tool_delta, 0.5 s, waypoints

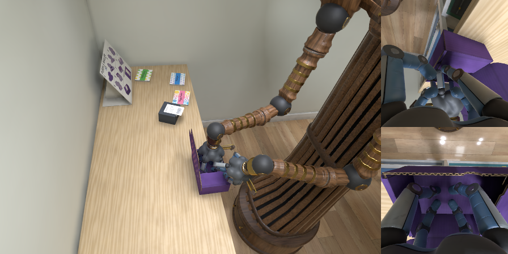R 148 1086 728, -1 100 0, -57 -1 -82, 33, tips 0 -26 179, 27 0 179, 0 27 179, -27 0 179. L 222 1011 635, -34 86 38, -28 30 -91, 17, tips 0 2 180, 34 0 132, 0 -34 132, -34 0 132. Base. Camera 1107, 3 73 68, 100 -5 0

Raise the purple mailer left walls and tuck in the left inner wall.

R500498510500500500509t500493503i504502503m500502501r499500500 L506501518479511515503t500504502i500500500m500500500r500500500 B500500500
